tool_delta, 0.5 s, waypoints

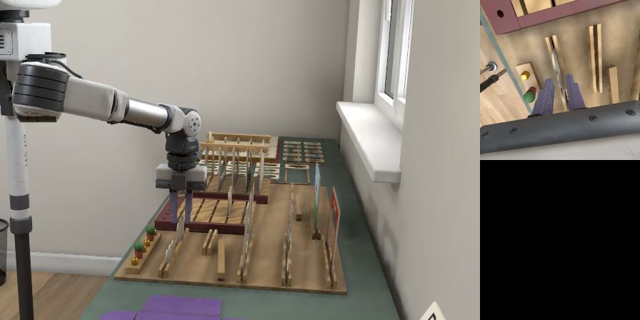R -121 453 1407, 0 100 0, 100 0 -8, 20. Base. Camera 526, 1 22 98, 100 -3 0

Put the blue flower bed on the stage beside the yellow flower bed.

R500499514500500500480 B500500500
